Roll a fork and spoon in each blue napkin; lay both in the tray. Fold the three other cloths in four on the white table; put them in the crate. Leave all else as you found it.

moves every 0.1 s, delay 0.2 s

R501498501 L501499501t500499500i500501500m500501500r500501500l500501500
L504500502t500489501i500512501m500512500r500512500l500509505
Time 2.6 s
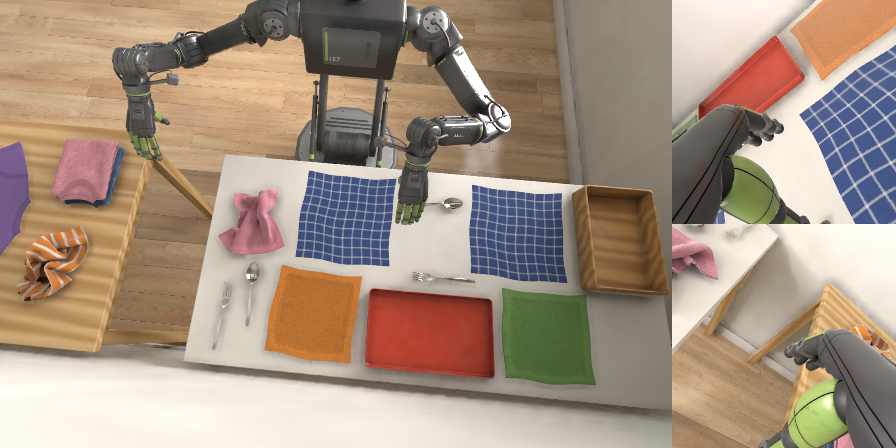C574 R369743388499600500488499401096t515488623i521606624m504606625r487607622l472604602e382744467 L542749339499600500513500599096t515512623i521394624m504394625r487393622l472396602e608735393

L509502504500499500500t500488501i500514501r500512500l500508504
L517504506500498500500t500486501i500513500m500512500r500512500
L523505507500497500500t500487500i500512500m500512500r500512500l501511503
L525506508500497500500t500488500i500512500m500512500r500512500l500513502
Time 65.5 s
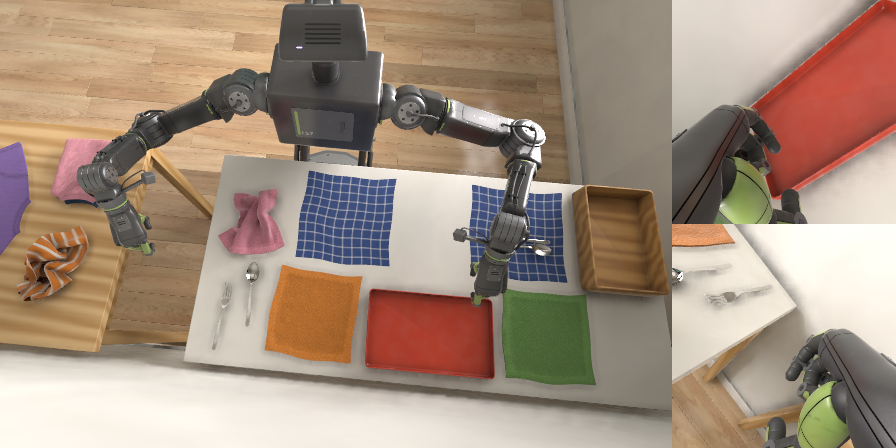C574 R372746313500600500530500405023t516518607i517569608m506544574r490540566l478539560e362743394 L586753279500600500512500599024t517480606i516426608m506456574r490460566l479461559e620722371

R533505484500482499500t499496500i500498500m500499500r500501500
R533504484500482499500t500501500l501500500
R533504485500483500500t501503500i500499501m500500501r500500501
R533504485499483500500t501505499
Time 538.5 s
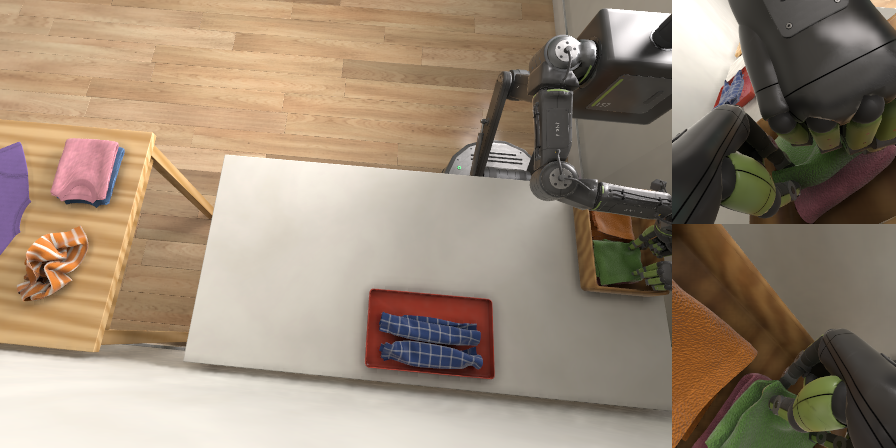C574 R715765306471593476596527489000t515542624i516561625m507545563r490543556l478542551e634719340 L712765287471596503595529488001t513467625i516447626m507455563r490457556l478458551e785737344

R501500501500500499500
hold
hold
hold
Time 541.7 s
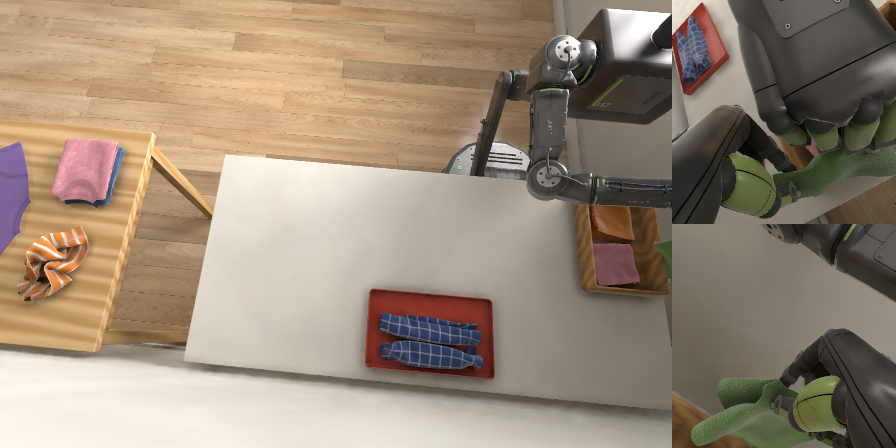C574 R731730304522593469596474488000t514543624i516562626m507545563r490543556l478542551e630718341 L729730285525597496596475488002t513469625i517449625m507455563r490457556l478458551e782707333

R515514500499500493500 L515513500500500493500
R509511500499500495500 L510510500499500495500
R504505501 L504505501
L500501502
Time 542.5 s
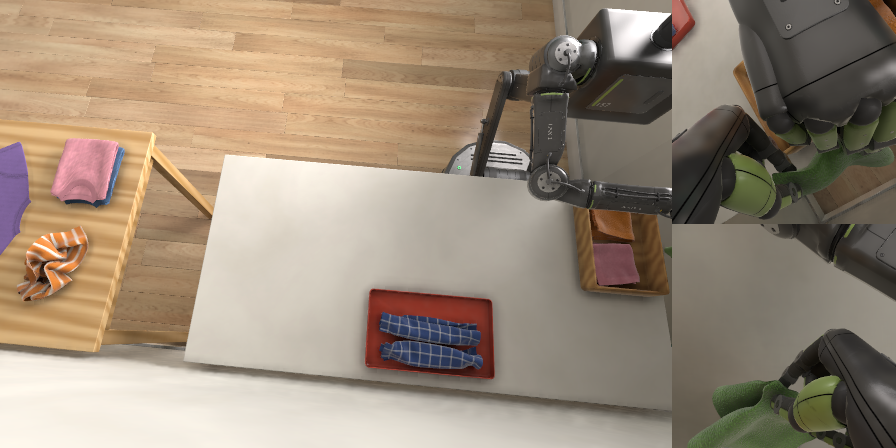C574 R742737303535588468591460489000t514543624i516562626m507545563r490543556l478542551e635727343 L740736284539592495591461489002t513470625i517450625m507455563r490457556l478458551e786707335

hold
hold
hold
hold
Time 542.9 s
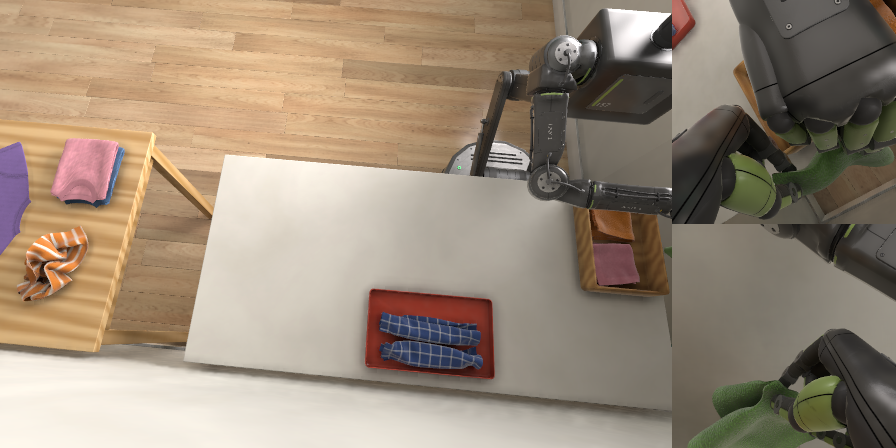C574 R742737303535588468591460489000t514543624i516562626m507545563r490543556l478542551e635727343 L740736284539592495591461489002t513470625i517450625m507455563r490457556l478458551e786707335

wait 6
R498503502 L498503501
R497508502500500499500 L496509501500500499500
R494514502500500498500 L493514501
R490517502 L490517501500500499500
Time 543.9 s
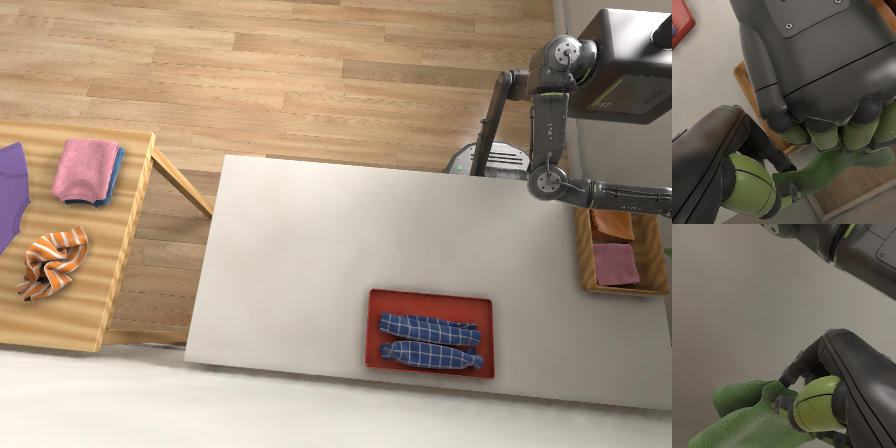C574 R742737303535588468591460489000t514543624i516562626m507545563r490543556l478542551e635728343 L740737284539592495591461489002t513470625i517450625m507455563r490457556l478458551e786707335

R485516502 L486516502
R482512503500499500500 L482513503500500500500
R480509503500499501500 L480510503500500501500
R479508503 L479508503
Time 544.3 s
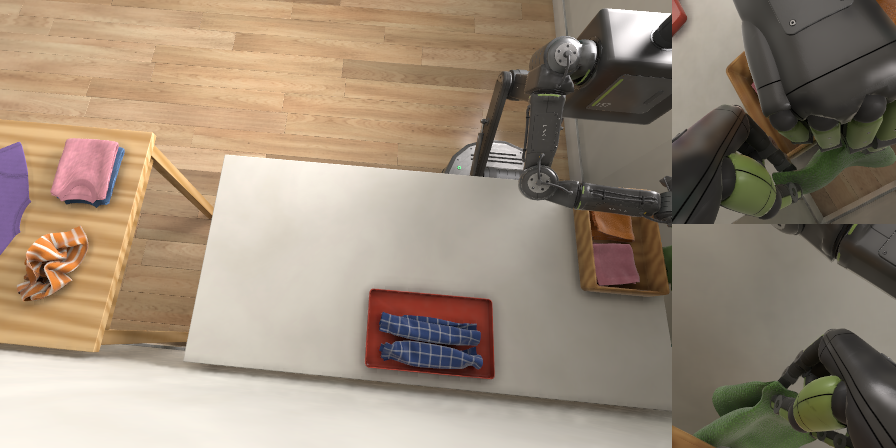C574 R738744303536587468590459489000t514543624i516562626m507545563r490543556l478542551e631733345 L736744284540592495591460489002t513470625i517450625m507455563r490457556l478458551e784711335

R479508503500500501500 L479507503500500501500
R479507503500500502500 L479507504500500502500
R480508503501500502500 L479508503500500502500
R480508504501500502500 L480508503500500502500
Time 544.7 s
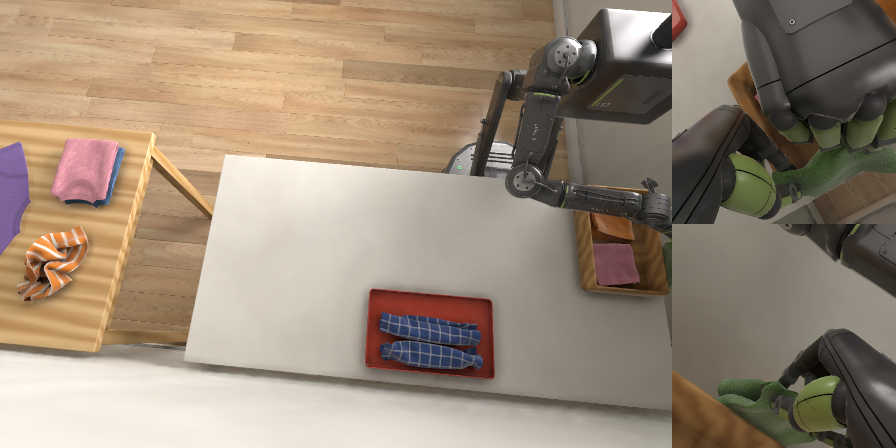C574 R728749304535588468591460490000t514543624i516562626m507545563r490543556l478542551e621735348 L726749285538592496592462489002t513470625i517450625m507455563r490457556l478458551e779714333

R479508503500500502500 L480508503500500502500
R479509503500500502500 L479509503500500502500
R480510503500500502500 L479509503500500502500
R481509503500500502500 L481509503500500502500
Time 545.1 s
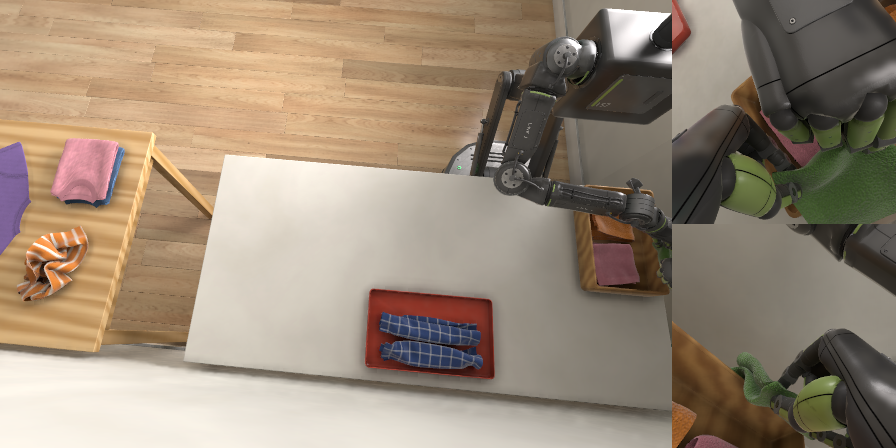C574 R720753305532589468592463489000t514543624i516562626m507545563r490543556l478542551e614737351 L718753286535594496593465489002t513470625i517450625m507455563r490457556l478458551e775717332

R484506503500500502500 L484507502
R489504502 L489505502500500501500
R494502501 L494501502
hold
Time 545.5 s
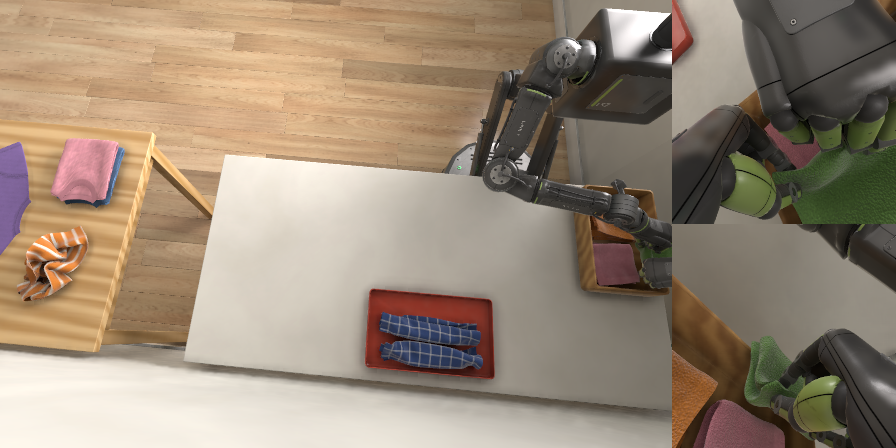C574 R713756306530590469593465489000t514543624i516562626m507545563r490543556l478542551e610737353 L711757287533594497594467489002t513469625i517450625m507455563r490457556l478458551e772719331

hold
L500499501
hold
R499499501 L499499501
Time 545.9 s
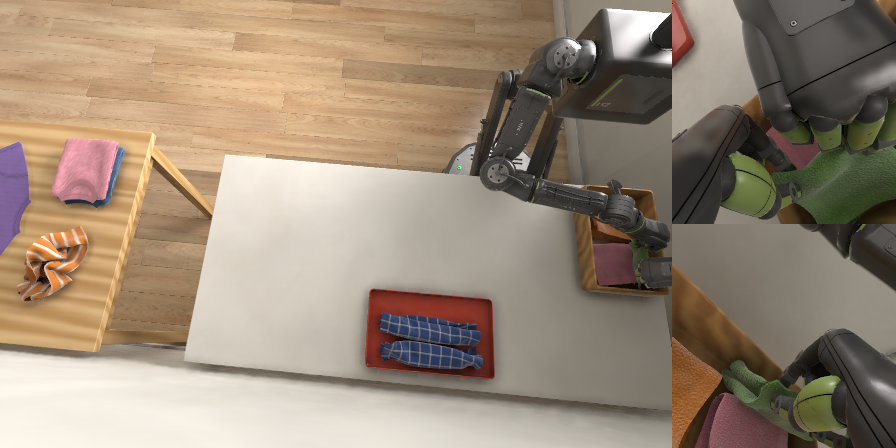C574 R712757306529590469593466489000t514543624i516562626m507545563r490543556l478542551e609738354 L709757287532595497594468489002t513470625i517450625m507455563r490457556l478458551e771719331

R497499502 L497499501
R495500502500500501500 L495500501500500501500
R494500501 L494500501
R494500501500500501500 L494500502
R494500502 L494500502499500501500
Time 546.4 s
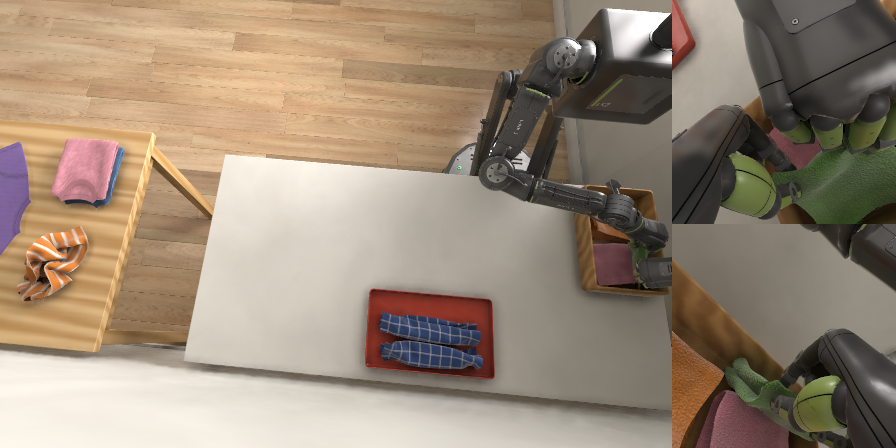C574 R710757306529591469594467489000t514543624i516562626m507545563r490543556l478542551e608737354 L708758287531595497594468489002t513469625i517450625m507455563r490457556l478458551e770720331

R494501502500500501500e495496500 L494501502
R494501502 L495500501500500501500e498498499
R494500501500500501500 L494500501
R494500501 L494500501500501501500
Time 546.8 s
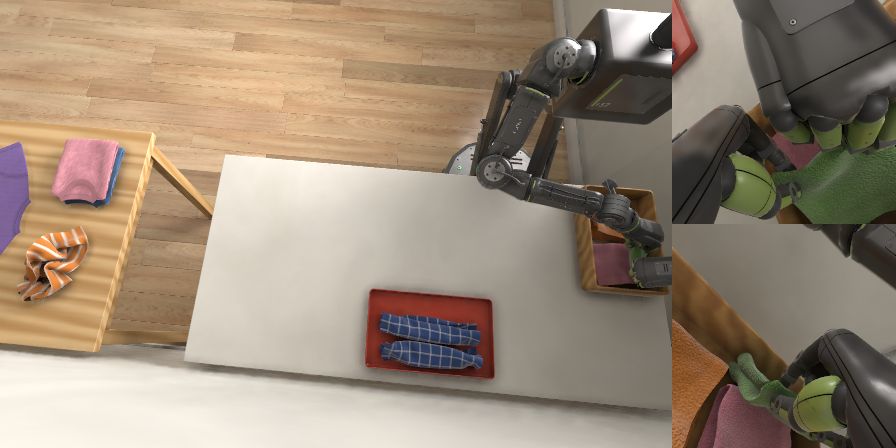C574 R708758307527591469594468489000t514543624i516562626m507545563r490543556l478542551e606737355 L705758288530595496595469489002t513469625i517450625m507455563r490457556l478458551e769720331

R495500501500500501500 L495501502500501501500
R495501501 L495501502500500501500
R495501502500500501500 L495501502
R494501502 L495501501500500501500
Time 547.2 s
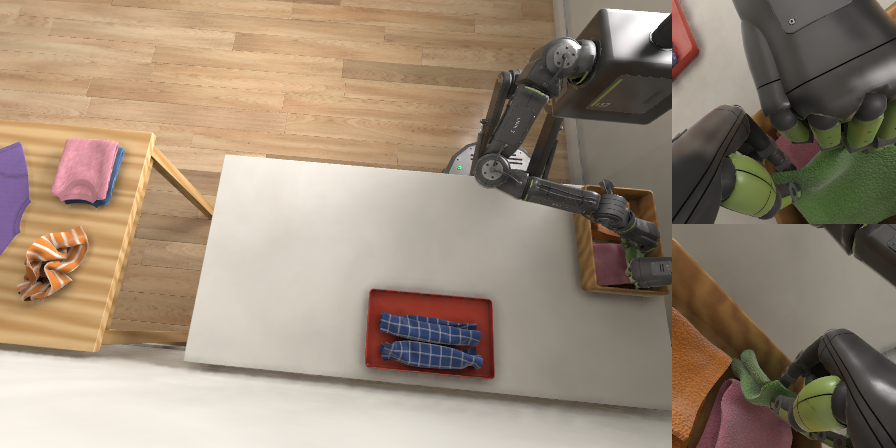C574 R705759307526591469595469489000t514543624i516562626m507545563r490543556l478542551e604736356 L703759288529596497595471488002t513469625i517449625m507455563r490457556l478458551e768720330

R494500501500500501500 L494500501
R495501501500500501500 L494501501499500501500
R495502501500500502500 L495502501499500502500
R495503502 L496502502500500502500
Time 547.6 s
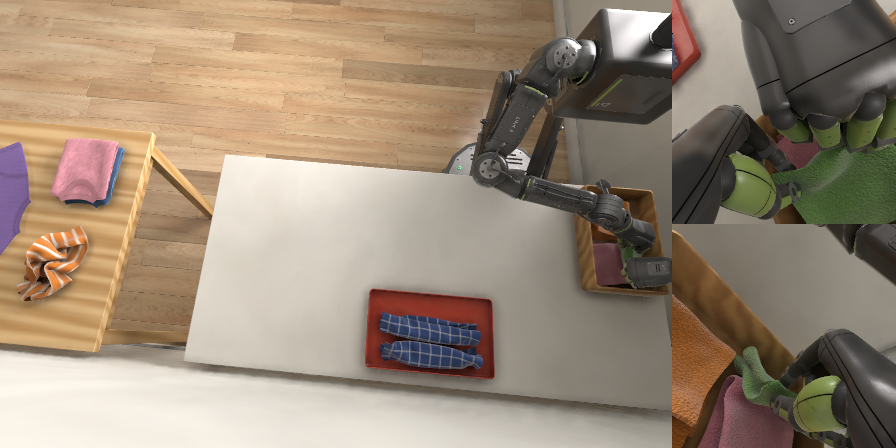C574 R703760307525592469595470489000t514543624i516561625m507545563r490543556l478542551e602736356 L701760288528596497595472488002t513469625i517449625m507455563r490457556l478458551e767721330

R496502502500500502500 L496502502
R496502502 L495502502500500502500
R496502501500500502500 L496503501500500502500
R496503501501500502500 L497503501500500502500
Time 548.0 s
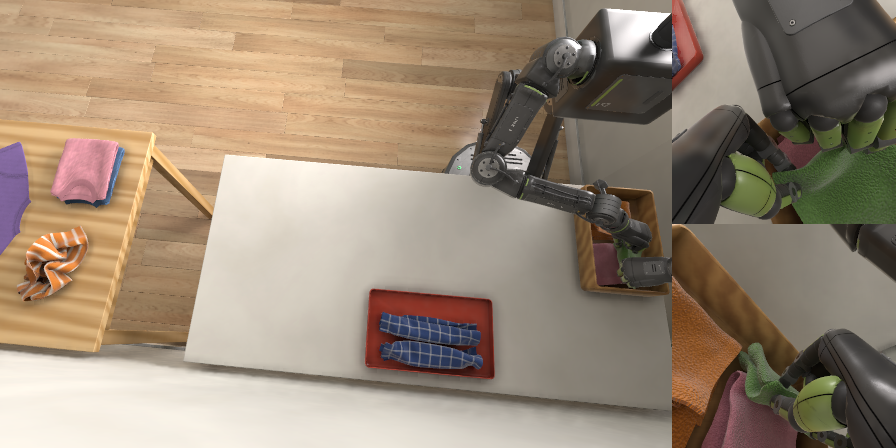C574 R701761307522592469596473489000t514543624i516561625m507545563r490543556l478542551e601735357 L698761288525597497596475489002t513469625i517449625m507455563r490457556l478458551e766722330

R496504501501500502500 L497503501500500502500
R496504501500500502500 L497503501500500502500
R497504501500500502500 L497504501500500502500
R497503501500500502500 L497504501500500502500
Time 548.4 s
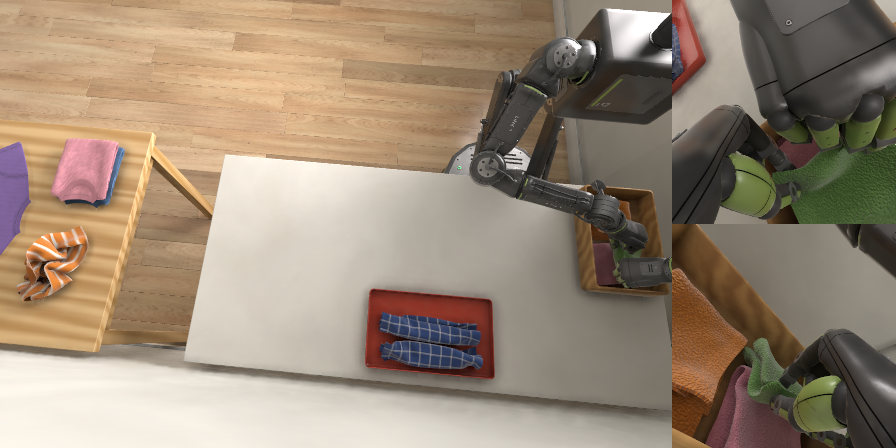C574 R699763307520593470596476488000t515543624i516561625m507545563r490543556l478542551e601735357 L697763288522597497597477489002t513469625i517449625m507455563r490457556l478458551e766723331

R497503501500500502500 L497504501500500502500
R497503501500500502500 L497503501500500502500
R497503501500500502500 L497502501
L498501501500500501500
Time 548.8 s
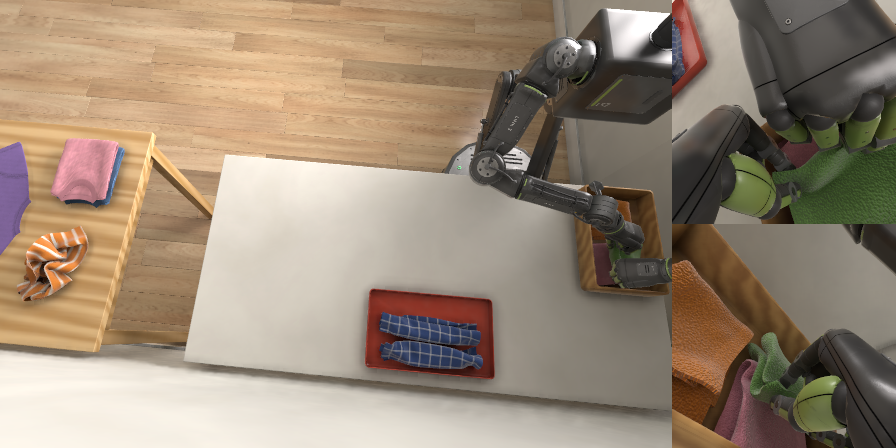C574 R698765308517594471597479488000t515542624i516561625m507545563r490543556l478542551e600735357 L695765288519598497597481489002t513469625i517449626m507455563r490457556l478458551e766725331

hold
hold
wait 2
L501499501
hold
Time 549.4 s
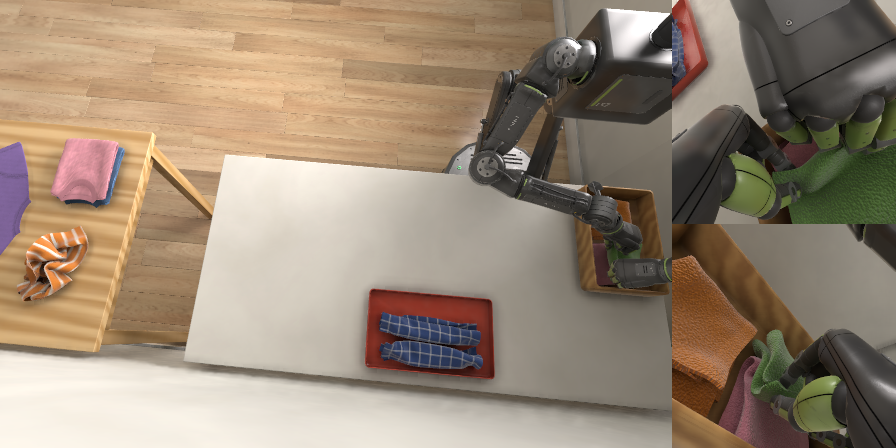C574 R697766307516594471597480488000t515542624i516561625m507545563r490543556l478542551e600735357 L695766288518598497598481489002t513469625i517449626m507455563r490457556l478458551e766726331

L501499501
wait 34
R500498502t502512495i502485495m500500502r500499501l501499501 L500498501t504481494i503515494m500501502r500500502l500501501
Rt501495499i501499498m500497504r500500504l501497503 L500497501t503496498i500496499m500502507r500503503l501502503
R501498501t501481500i500509500m499499509r500498505l501498507 L500497501500501500500t501508499i497481500m500500508r500502506l500501505
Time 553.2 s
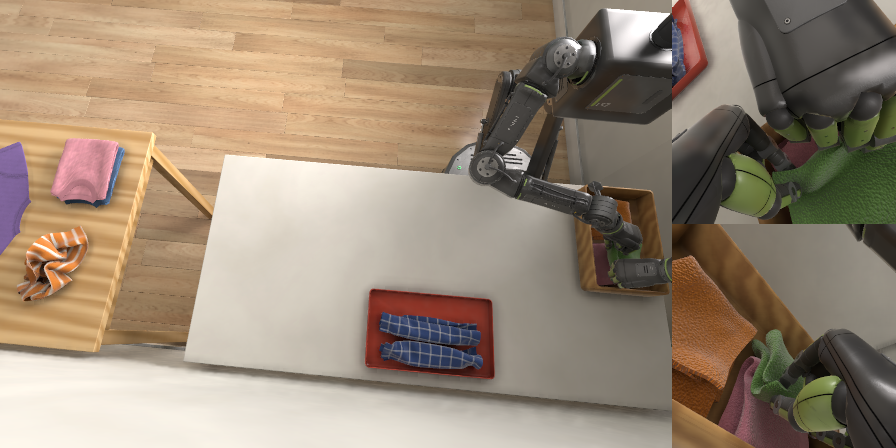C574 R697766308516594471597480488000t515542624i516561625m507545563r490543556l478542551e600735357 L695766288518598497598481489002t513469625i517449626m507455563r490457556l478458551e766726331

R501498501t500480500i499512500m499500506r500498508l500499504 L500497501t500511500i495478500m499499507l500501504
R500497501t500482500i499512501m500500504l500500502 Lt500512500i496482498m499500506r500500503
R500497501t500493500i499505500m500500502r500499503l500500502 L500497501t500506500i498493499m500500502r500500502l500500502
Rt500499500i500501500m500500502r500500502 Lt500501500i499500500m500500502r500500502
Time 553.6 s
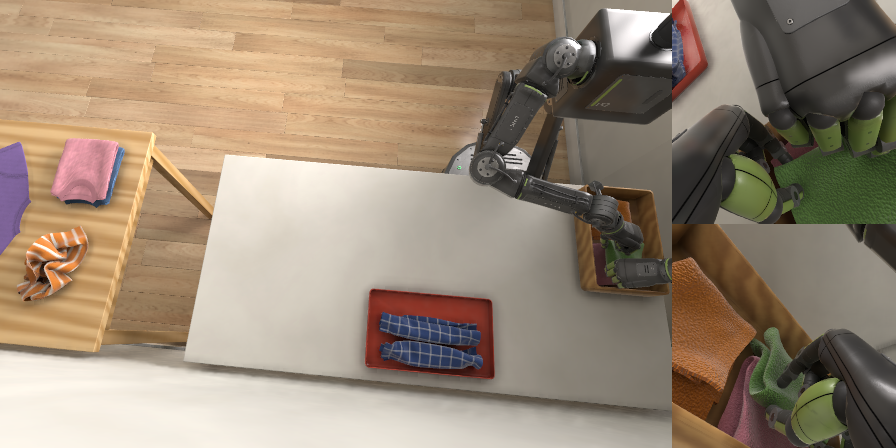C574 R698765308516594471597480488018t515524624i515571625m506543571r490540563l478540557e600735357 L695765288518598497597481488019t515476625i516429626m506456571r490459562l478460556e766725331

R501498501i500498500m500501503r500500501 L500497501i500502501m500500501r500500502l501500502
Rl501500501 Lr500500502
R500497501t500501500i500499500 L500498501i501502500r500500502
R500496502 L500497501l500500501
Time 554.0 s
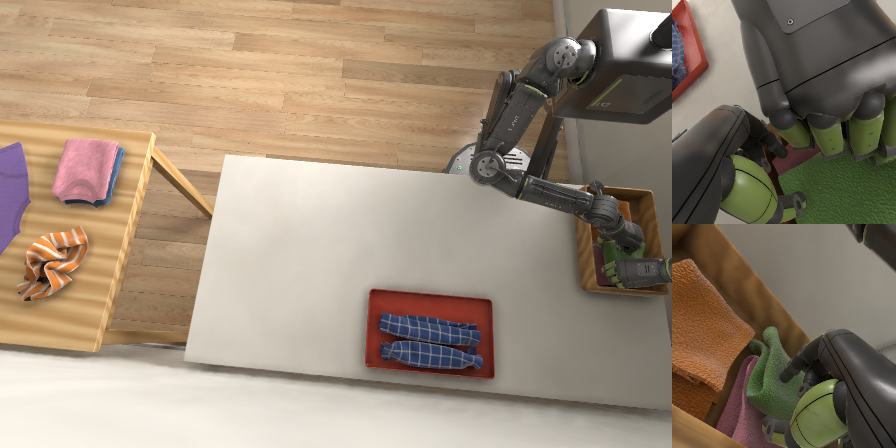C574 R698765308516594471597480488023t515520624i515573625m506543573r490540566l478539558e600735357 L695764288518598497597481488023t515479624i514426626m506456574r490460564l478460557e766725331

R501491502500500502500l500500501 L501492501500500501500l500501501
R502485502500500503500 L502486501500500503500
R505478504500499505500 L504480501501500504500
R507474506500500507500 L505476502501500505500
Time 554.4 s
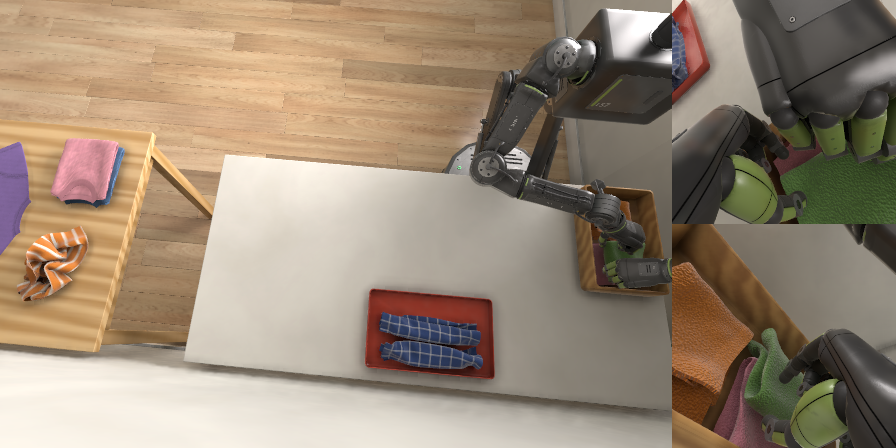C574 R698762308515594471598481488022t515521624i515572625m506544575r490540566l479539559e601732355 L695762288517598497598483488022t515479625i515427626m506456574r490460566l479461559e767724331

R509476506500500510500 L506477503501500507500
R509481506501500511500 L508480503501500509500
R510483507502500512500 L510482502501500510500
R510484507501500512500 L510483502501500510500
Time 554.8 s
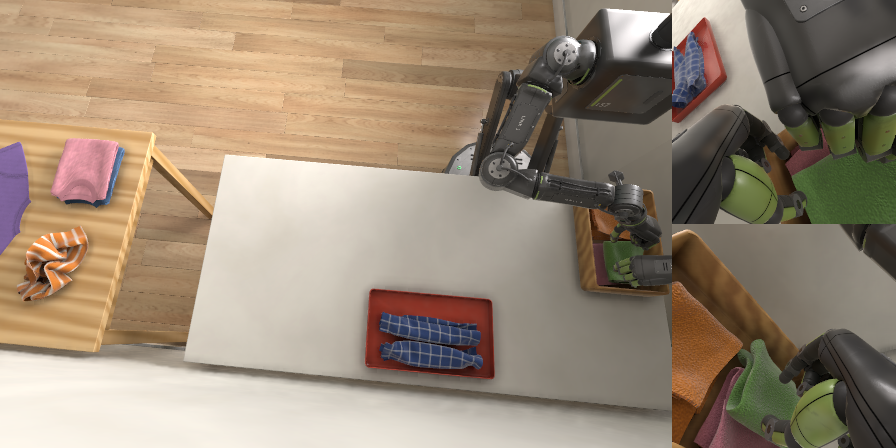C574 R700754309506596471599491488022t515521624i515572625m506544575r490540566l479539560e605726350 L697754289510599499599490488022t515479625i515427626m506456574r490460566l479461559e770723331

R511484508501500513500 L511483503501500510500
R511484508501500512500 L511483503501500510500
R509486507501500509500 L508486503501500508500
R506490505501500507500 L505490502500500506500
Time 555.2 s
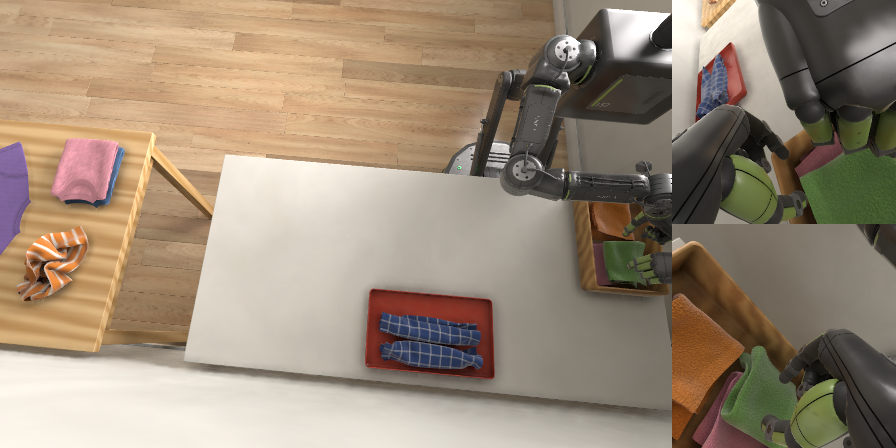C574 R704747312488596473599509488022t515521624i515572625m506544575r490540566l479539560e615716343 L701747289495600501599505487022t515479625i515427626m506456574r490460566l479461559e776724334

L502494502500500503500e505498502
R499497501
hold
R499499501
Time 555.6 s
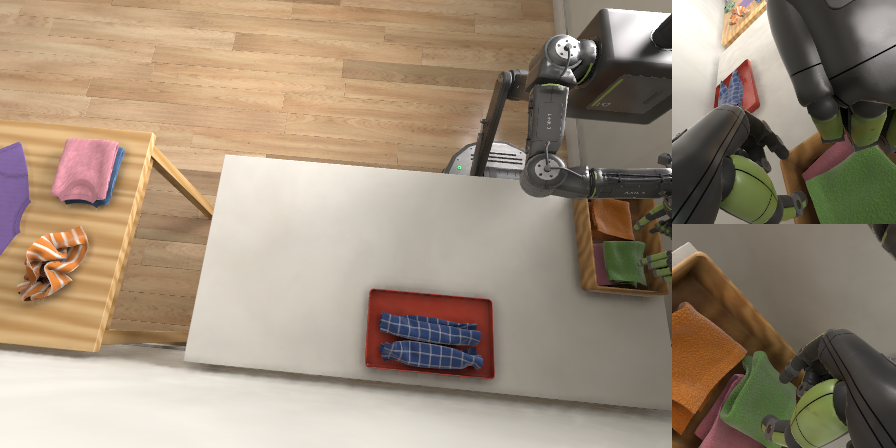C574 R707743314478594475597520488022t515521624i515572625m506544575r490540566l479539560e623710341 L704743290486599501598514488022t515479625i515427626m506456574r490460566l479461559e780724336

hold
hold
hold
L498499501
hold
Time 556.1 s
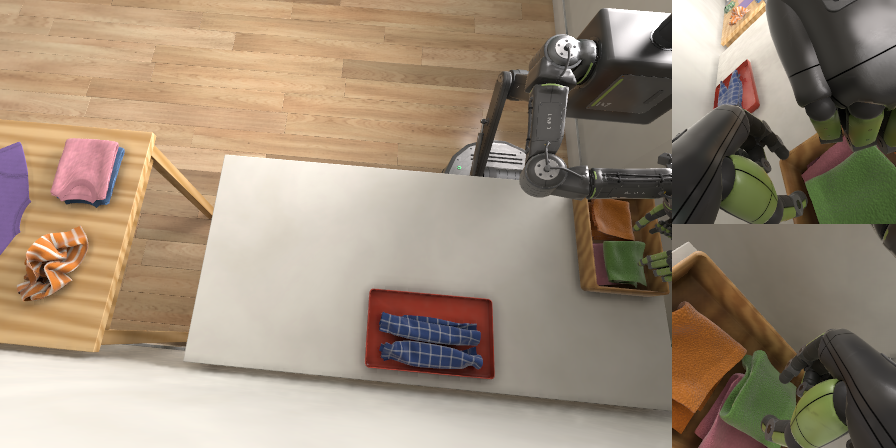C574 R707743314478594475597520488022t515521624i515572625m506544575r490540566l479539560e622710341 L704743290486599502598514488022t515479625i515427626m506456574r490460566l479461559e780724336

hold
hold
R490497502500501499500t500487500i500513500 L501497503500499499500t500511500i500489500
R479495503500502497500t500478500i500522500 L502494505500498498500t500522500i500478500
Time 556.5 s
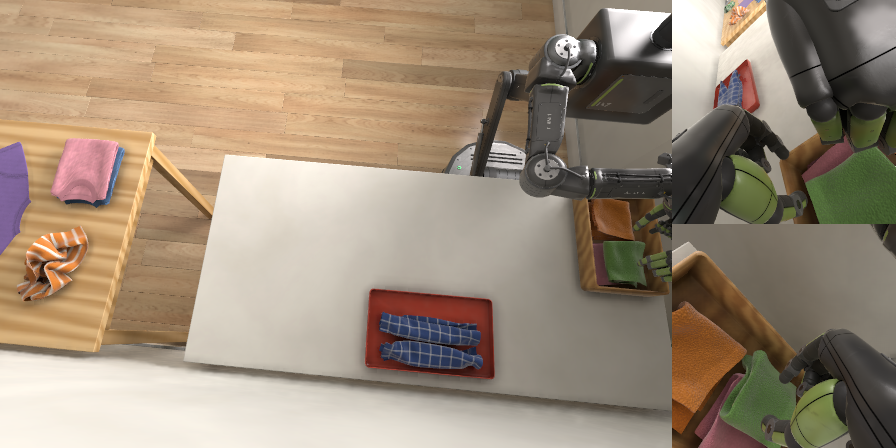C574 R707743314478594475597520488022t515521624i515572625m506544575r490540566l479539560e622710341 L703743290486599502598514488022t515479625i515427626m506456574r490460566l479461559e780724336

R466492503500503495500 L502492506500497497500
R458490503501504493500 L502490508500495497500
R454489504501505493500 L504489509500495496500
R454489504501505493500e454502523 L505489508500495496500
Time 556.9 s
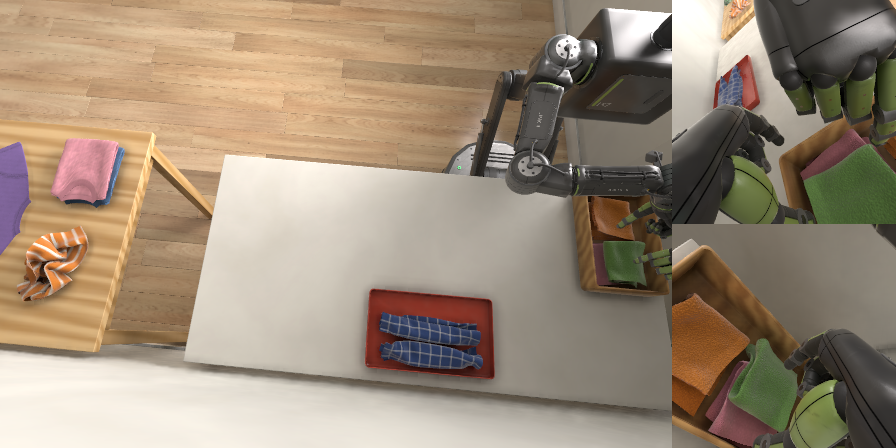C574 R697741315482595476598514485052t515501624i515593625m506544575r490540566l479539560e614711343 L705741291489599501599511491052t515499625i515407626m506456574r490460566l479461559e781723336

R455490504501504494500 L505490508500495496500
R455490504501504494500 L504490508500495497500
R455490504501505494500 L504489508500496497500
R456490503501505493500 L505490508500496496500
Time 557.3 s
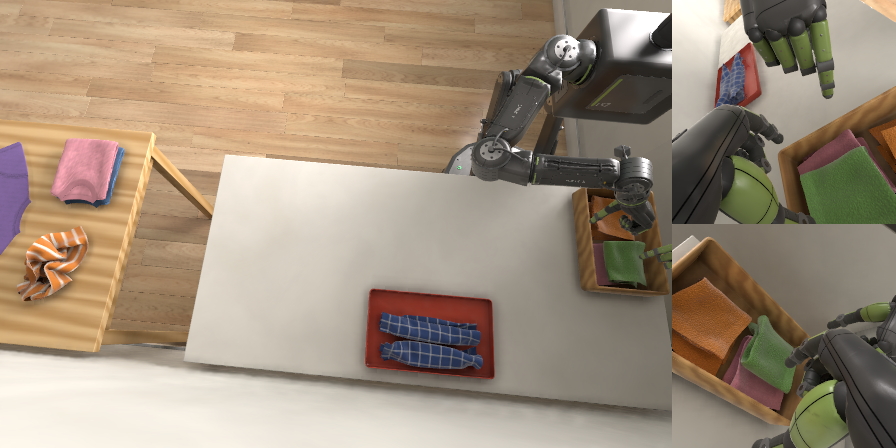C574 R677737317491597477598504479055t515499624i515594625m506544575r490540566l479539560e594713354 L707737295494600500600506499055t515501625i515406626m506456574r490460566l479461559e784721337

R464491503501504494500 L504492506500496497500
R475494503501502497500 L502493505500497498500
R487496502500501499500
hold
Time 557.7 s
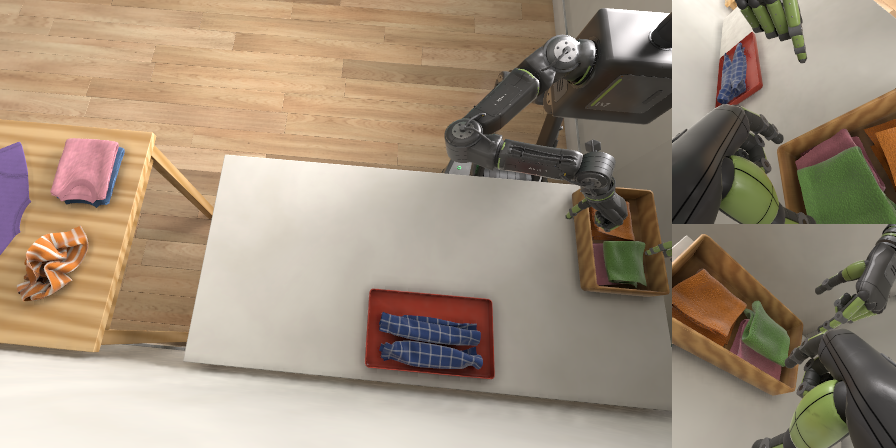C574 R660733319499598479596495472055t515499624i515594625m506544575r490540566l479539560e578714369 L709733297499600500600501505055t515501625i515406626m506456574r490460566l479461559e787718337

hold
hold
hold
hold
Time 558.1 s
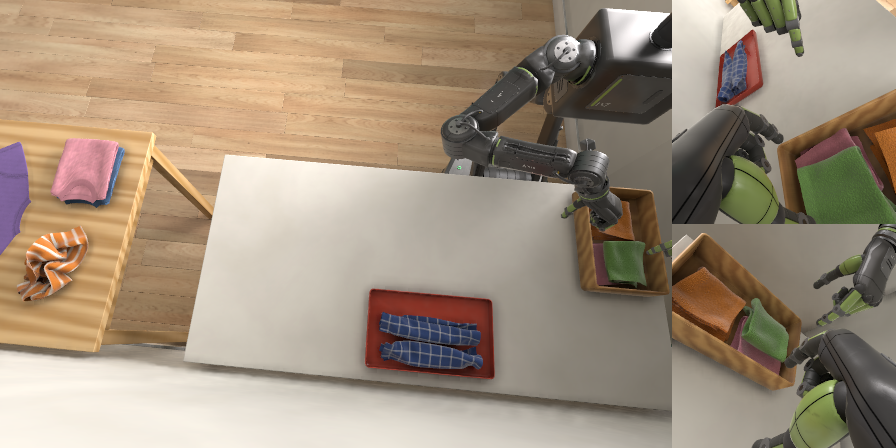C574 R659733319499598479596495472055t515499624i515594625m506544575r490540566l479539560e577714370 L709733297499600500600501506055t515501625i515406626m506456574r490460566l479461559e787718337

B498499500
B491496500
B481491500
R499498504 B471485500
B463481500
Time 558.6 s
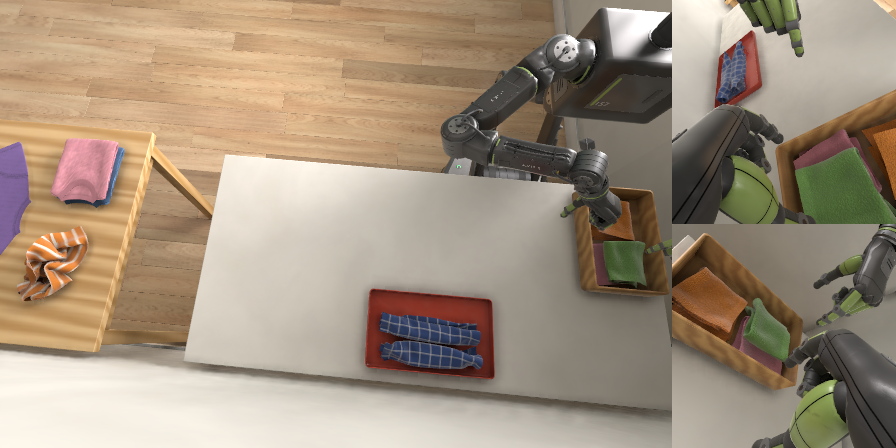C574 R658733321498598479596496472055t515499624i515594625m506544575r490540566l479539560e576714374 L708733300499600501600501505055t515501625i515406626m506456574r490460566l479461559e785718341

B455478500
B448475500
B444473500
B441471500
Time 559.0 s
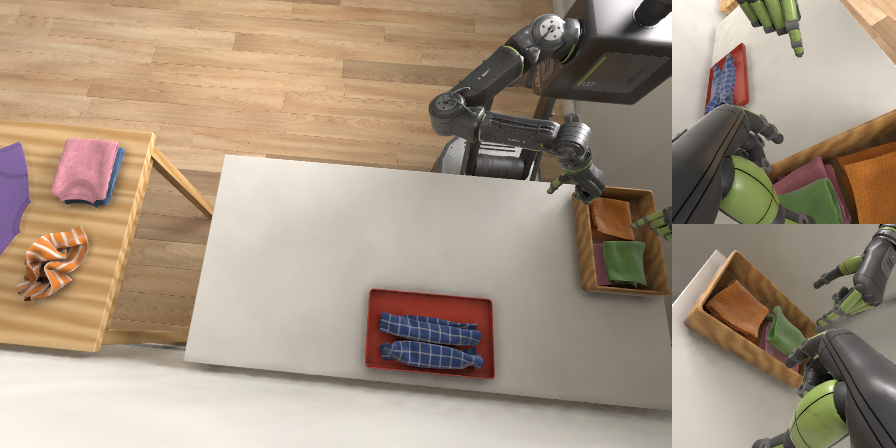C574 R652732339499598478596495472055t515499624i515594625m506544575r490540566l479539560e571714388 L702732318499600500600501505055t515501625i515406626m506456574r490460566l479461559e781718355

B440470500
B440470499
B442472499
B445473500
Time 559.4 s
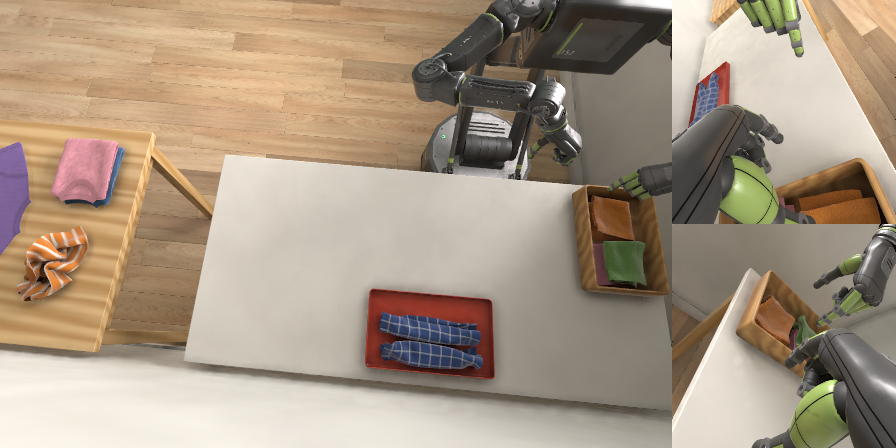C574 R642732366499598478596495472055t515499624i515594625m506544575r490540566l479539560e562714414 L693733345499600500600501505055t515501625i515406626m506456574r490460566l479461559e771718381

B451476500
B458479500
B466483500
B474487500
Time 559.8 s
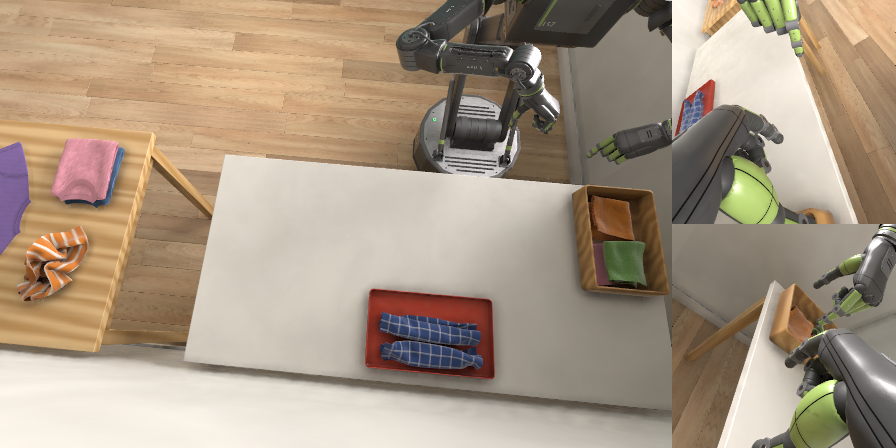C574 R633732390499598478596495472055t515499624i515594625m506544575r490540566l479539560e553714439 L684732369500600500600500505055t515501625i515406626m506456574r490460566l479461559e762718406

B484492500
B493497500
hold
hold
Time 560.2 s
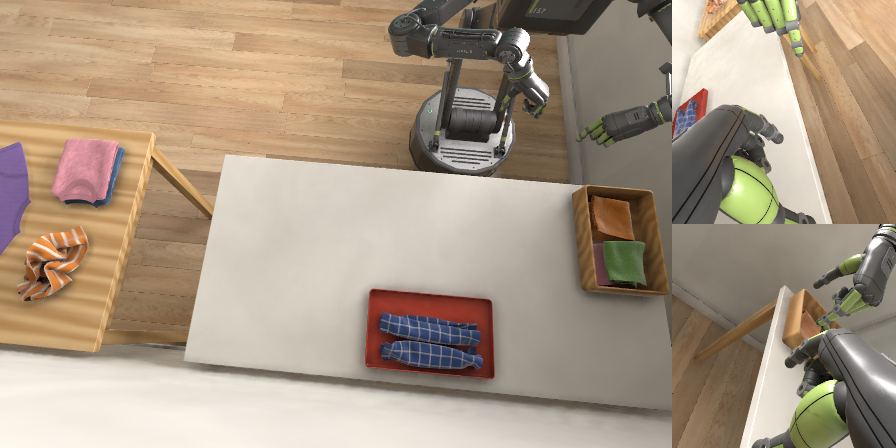C574 R630732401499598478596495472055t515499624i515594625m506544575r490540566l479539560e548714451 L680732379500600500600500505055t515501625i515406626m506456574r490460566l479461559e758718418

hold
hold
hold
hold
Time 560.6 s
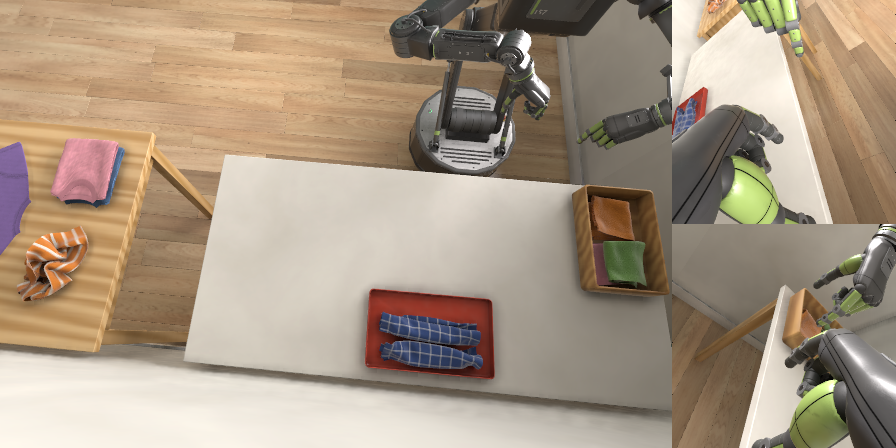C574 R630733400499598479596495472055t515499624i515594625m506544575r490540566l479539560e548714452 L680733378499600500600501505055t515501625i515406626m506456574r490460566l479461559e758718418

hold
hold
hold
L500499501
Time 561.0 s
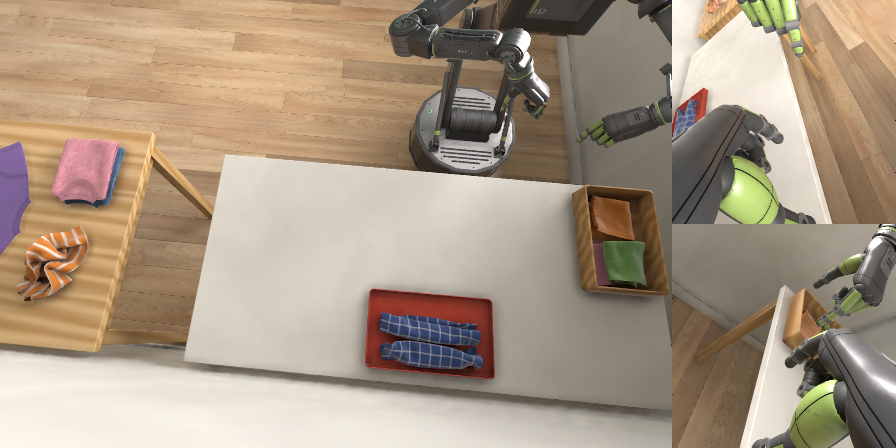C574 R630733400499598478596495472055t515499624i515594625m506544575r490540566l479539560e548714452 L680733379499600500600501505055t515501625i515406626m506456574r490460566l479461559e758718419

L500499501
hold
hold
hold
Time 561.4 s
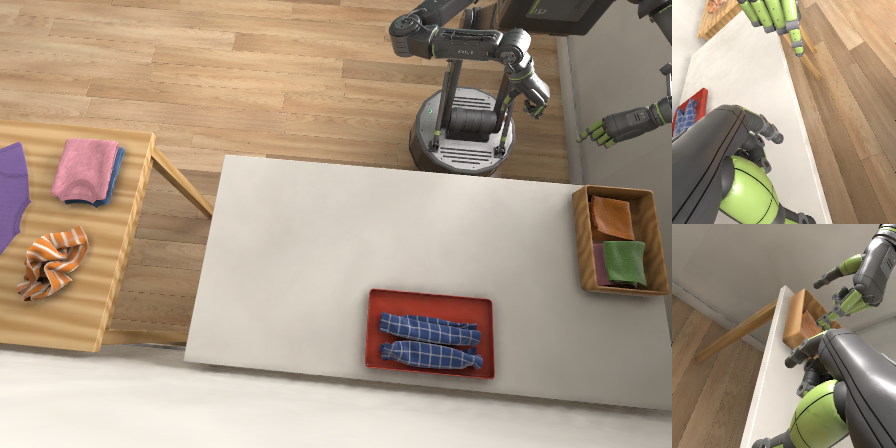C574 R630733400499598479596495472055t515499624i515594625m506544575r490540566l479539560e548714452 L680733379499600500600501505055t515501625i515406626m506456574r490460566l479461559e758718419

hold
hold
hold
hold
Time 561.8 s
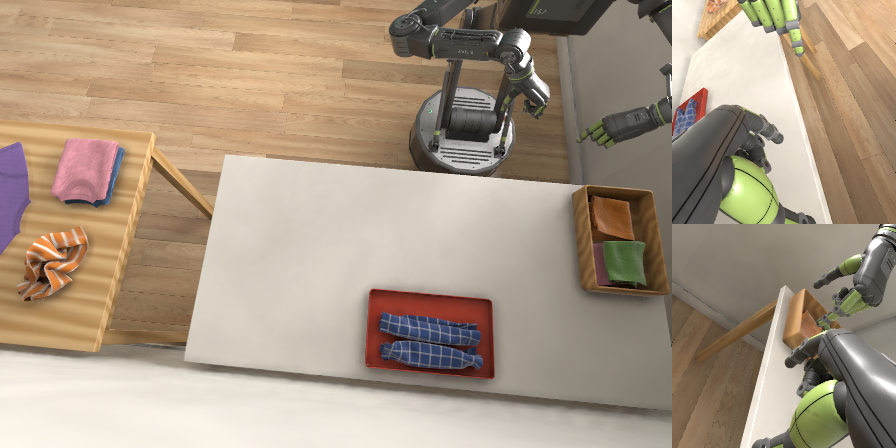C574 R630733400499598479596495472055t515499624i515594625m506544575r490540566l479539560e548714452 L680733379499600500600501505055t515501625i515406626m506456574r490460566l479461559e758718419

done
